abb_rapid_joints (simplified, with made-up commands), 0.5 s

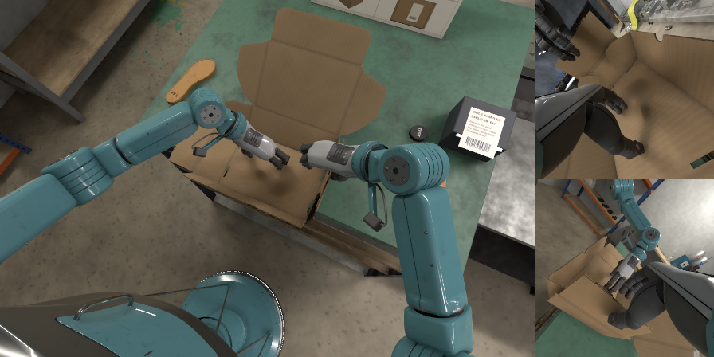R joints 58 31 -44 85 84 -75 -52, 530 -120 144, 14 10 -99, 7 99 11, 40, tips 15 16 125, 21 72 125, 4 72 125. L joints 55 13 -52 63 71 -65 -57, 541 32 17, 9 -1 -100, -8 100 -2, 69, tips 14 -4 124, 21 -88 125, 4 -89 125. Torso joints 360. Base. Camera 309 -160 707, 26 22 -94, 45 -89 -8
T_ROB_R: MoveAbsJ [58.0,31.0,-43.8,84.8,83.9,-75.1,-52.4], v10, fine, tool0;
T_ROB_R: g_MoveTo 40.4;
T_ROB_R: Set_thumb [15.4,16.2,124.6];
T_ROB_R: Set_index [20.9,71.5,125.3];
T_ROB_R: Set_middle [4.3,71.7,125.0];
T_ROB_L: MoveAbsJ [55.0,12.8,-51.8,62.8,71.4,-64.9,-57.2], v10, fine, tool0;
T_ROB_L: g_MoveTo 69.3;
T_ROB_L: Set_thumb [13.7,-4.4,123.9];
T_ROB_L: Set_index [21.1,-88.3,125.3];
T_ROB_L: Set_middle [4.0,-89.0,125.3];
Set_torso [360.5];
Set_base [0.0,0.0,0.0];

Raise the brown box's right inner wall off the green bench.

T_ROB_R: MoveAbsJ [58.7,31.4,-43.8,83.0,84.6,-76.5,-54.9], v30, fine, tool0;
T_ROB_R: g_MoveTo 30.6;
T_ROB_R: Set_thumb [15.0,18.0,124.3];
T_ROB_R: Set_index [20.9,61.8,125.3];
T_ROB_R: Set_middle [4.3,62.5,125.1];
T_ROB_L: MoveAbsJ [54.3,12.7,-51.6,61.5,72.0,-64.3,-58.9], v20, fine, tool0;
T_ROB_L: g_MoveTo 67.9;
T_ROB_L: Set_thumb [14.7,-6.5,124.5];
T_ROB_L: Set_index [21.4,-88.1,125.5];
T_ROB_L: Set_middle [4.0,-88.8,125.3];
Set_base [0.0,0.1,0.0];
